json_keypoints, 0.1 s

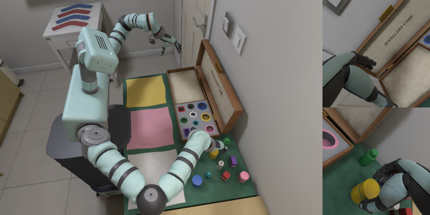R 618 -256 47, 0 0 -100, 100 0 0, 51, tips 13 8 105, 18 71 106, 4 71 105. L 494 248 262, 0 0 -100, -100 0 0, 81, tips 13 10 103, 18 -89 104, 3 -90 105. Base. Camera 374 -582 883, 3 60 -80, 99 -13 -7
{"right": {"points": [617.8, -255.7, 167.3, 582.5, -255.7, 47.3, 653.1, -255.6, 47.3], "thumb": [13.1, 7.6, 104.6], "index": [17.7, 70.5, 105.5], "middle": [3.5, 71.1, 105.1]}, "left": {"points": [494.8, 248.2, 382.5, 444.2, 248.0, 262.6, 544.8, 248.1, 262.3], "thumb": [12.7, 10.3, 103.3], "index": [17.8, -89.0, 104.3], "middle": [3.4, -89.5, 105.2]}, "base": [0.0, 0.0, 0.000]}

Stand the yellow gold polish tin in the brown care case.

{"right": {"points": [617.7, -255.4, 159.6, 582.2, -255.4, 39.6, 653.8, -255.4, 39.7], "thumb": [13.0, 7.4, 104.0], "index": [17.7, 71.9, 105.5], "middle": [3.4, 71.4, 105.3]}, "left": {"points": [494.6, 248.3, 382.5, 444.1, 248.2, 262.5, 544.7, 248.3, 262.4]}}
